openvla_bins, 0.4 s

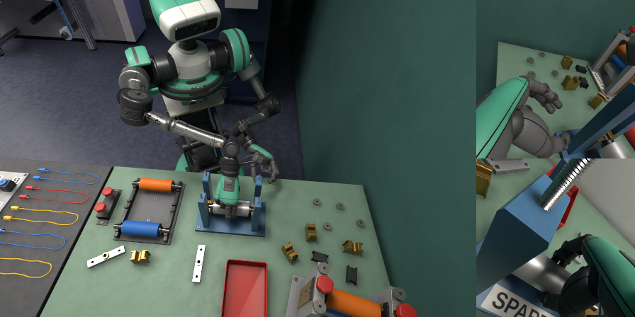R -22 171 854, -6 63 77, -7 77 -63, 40, tips 16 20 124, 23 76 126, 6 75 125, -10 43 56, -22 42 51. L 92 78 898, -8 99 -15, -100 -7 5, 37, tips 15 -21 124, 23 -73 125, 7 -73 125, -10 -40 66, -21 -39 60. Base. Camera 849, 1 -62 -78

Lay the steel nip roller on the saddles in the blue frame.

128 128 128 128 128 128 68 127 125 130 129 129 129 129 129 128 128 128 128 128 128 128 132 131 127 128 128 128 104 128 130 128 129 127 128 128 126 128 128 128 128 128 128 128 128 128 128
